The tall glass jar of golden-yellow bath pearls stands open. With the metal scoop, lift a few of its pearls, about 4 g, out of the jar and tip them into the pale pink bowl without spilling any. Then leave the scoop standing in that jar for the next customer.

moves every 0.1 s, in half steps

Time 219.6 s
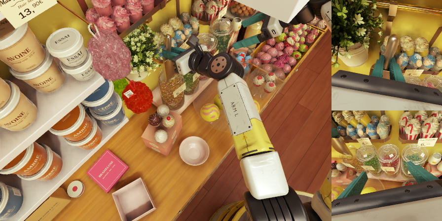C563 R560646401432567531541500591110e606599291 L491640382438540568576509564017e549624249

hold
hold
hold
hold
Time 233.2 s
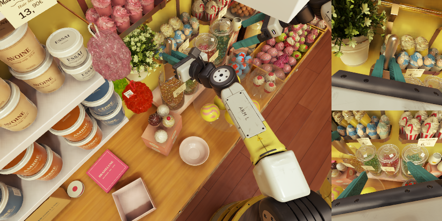C563 R560646401432567531541500591110e606599291 L491643380437528573577506564017e557618246

L502518486519502508500
L500514486517500506500
L500514486515498506500e558518519
L499518488512498503500
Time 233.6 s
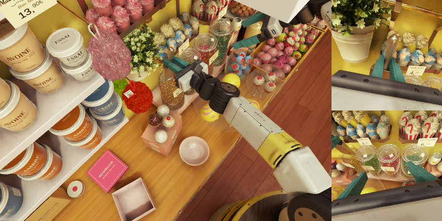C563 R560646401432567531541500591110e606599292 L492647378437516576577502564017e572619248

L497524492508498503500
L496522498498500500500
L498516504489500495500
L499512506483500492500
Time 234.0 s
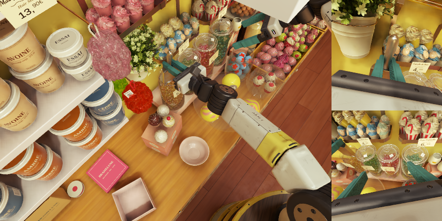C563 R560646401432567531541500591110e606599291 L491652379437520575577504564017e572621250

L504512504481500492500
L500508500481500490500
L502504500481500490500
L502504498487500492500
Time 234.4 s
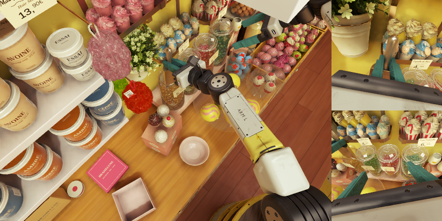C563 R559646401432567531541500591110e606599292 L491653381438533571577507564017e559620248

L501502494
L501500494
L501498494496500498500
L500496496
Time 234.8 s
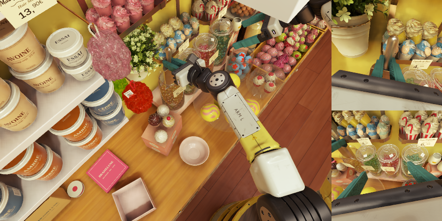C563 R560646401432567531541500591110e606599292 L491652381439535571577507563017e556620247

L500492496
L500488496498500500500
L502482498496500500500
L502478498
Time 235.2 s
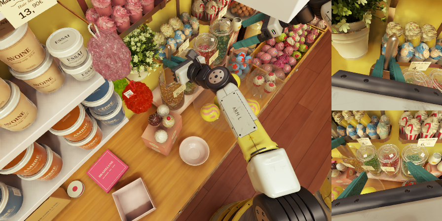C563 R559646401432567531541500591110e606599292 L491650381439537570577508563017e554621248

L502474498498500500500
L504474496498500500500
L504474496
L504474496500500500500
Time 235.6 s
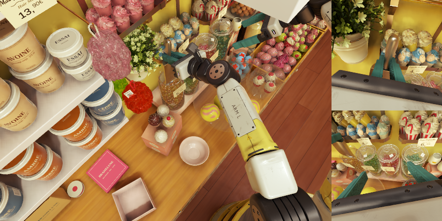C563 R560646401432567531541500591110e606599291 L491645381439539569577509563017e552622248

L503476494498500498500
L503476494
L502476496
L504484498500500500500
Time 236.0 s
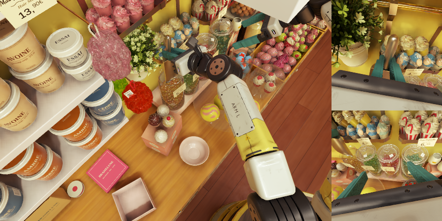C563 R560646401432567531541500591110e606599291 L491640381439540569577509563017e551622248

hold
hold
hold
hold
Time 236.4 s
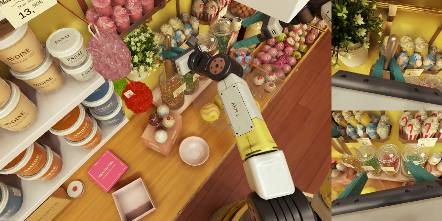C563 R560646401432567531541500591110e606599291 L491640382439540569577509563017e551623249

hold
hold
hold
hold
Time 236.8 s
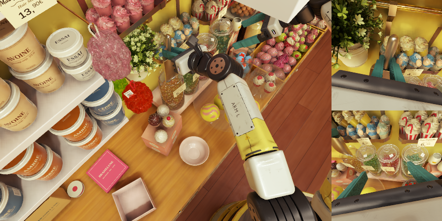C563 R560646401432567531541500591110e606599291 L491640382439540569577509563017e551623249

hold
hold
hold
hold
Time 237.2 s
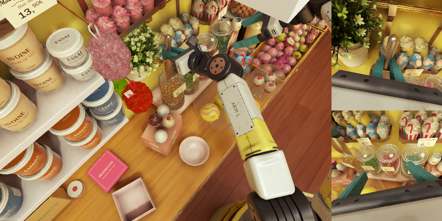C563 R560646401432567531541500591110e606599291 L491640382439540569577509563017e551623249

L512498503493512505500
L519502510485526508500
L517502510483532508500
L517502512485532508500
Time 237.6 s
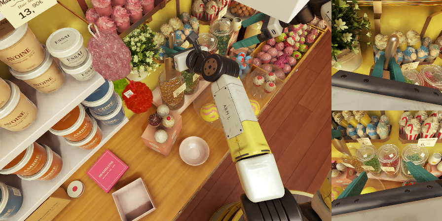C563 R559646401432567531541500591110e606599291 L495641384450545574587519546017e547623248

L519502512485532508500
L521504510483532510500
L519504506485532510500
L520504504487532513500
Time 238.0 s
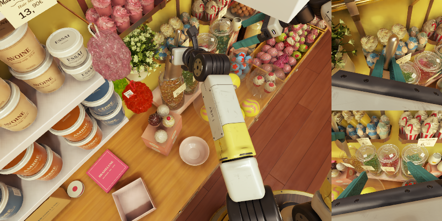C563 R560646401432567531541500591110e606599292 L499642387466551579593530521017e541628249

L522506498489532513500
L523508494490532513500
L525508493492534515500
L525508491492534515500
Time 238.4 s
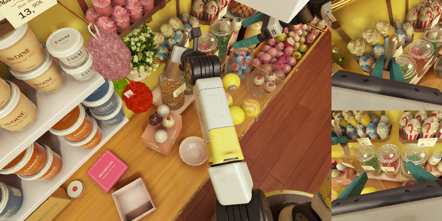C563 R559646401432567531541500591110e606599291 L504644387480554582591541495017e535629248

L525508491492532515500
L523508491490532515500
L523510491490532515500
L523510491492530513500
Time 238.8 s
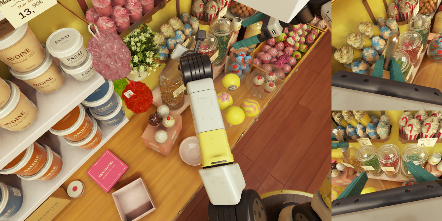C563 R560646401432567531541500591110e606599292 L509647386494559581582550470017e532632249

L515504492495518508500
hold
hold
hold
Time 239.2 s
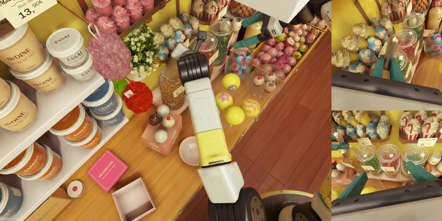C563 R560646401432567531541500591110e606599291 L510647386497560580579551465017e532634250

hold
hold
hold
hold
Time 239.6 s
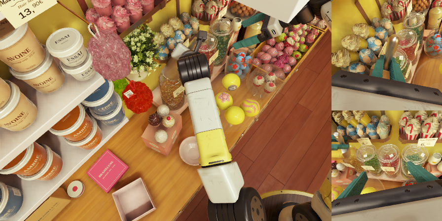C563 R559646401432567531541500591110e606599291 L510647386497560580579551465017e532634250

L507484491502498498500
L511470489503494494500
L511464487503492492500
L514466485503490492500
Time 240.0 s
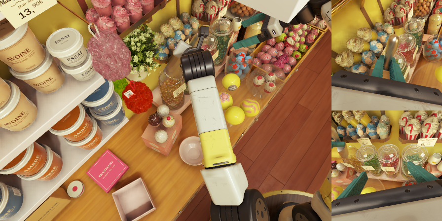C563 R560646401432567531541500591110e606599291 L511641385496559581583547470017e534632249

L514464479501490492500
L513462473499490490500
L513466459496488485500
L512470445492488483500
